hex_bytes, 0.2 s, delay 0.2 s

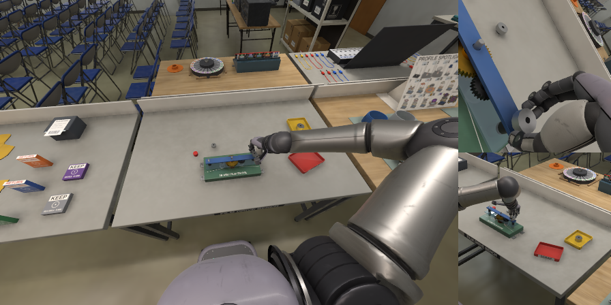R 111 545 376, 0 100 0, -45 0 89, 25, tips 13 19 104, 19 56 106, 5 57 105, -9 35 47. Base. Head -8 55. Camera 1450, 0 82 57, 100 0 0

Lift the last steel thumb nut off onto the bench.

8008008008008008009057FF8128008027EF80B8008008007F680B826800800800800800
